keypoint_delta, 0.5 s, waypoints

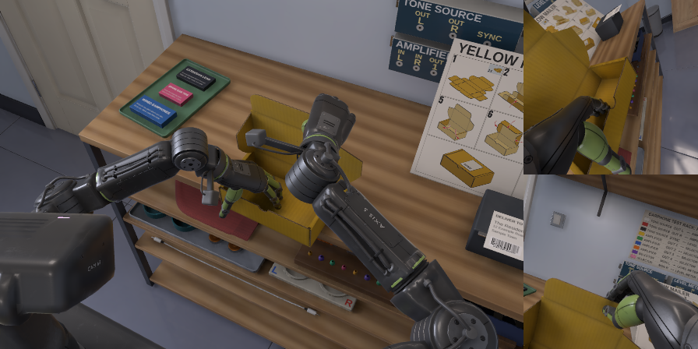R 61 690 711, -7 75 65, 44 -56 70, 0, tips 16 40 123, 21 53 125, 4 51 124, -12 49 122, -27 50 109. L -74 905 673, -4 100 0, -97 -4 -23, 96, tips 15 12 123, 21 -106 124, 4 -106 125, -13 -107 122, -28 -104 103. Base. Camera 1704, -4 76 65, 100 6 0

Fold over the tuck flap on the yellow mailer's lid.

R473532457533454550528445542t504533482i498479490m500494497r501494496l502498499 L503510501490494495489504496t500500500i500500500m500500501l500499500 B500500500
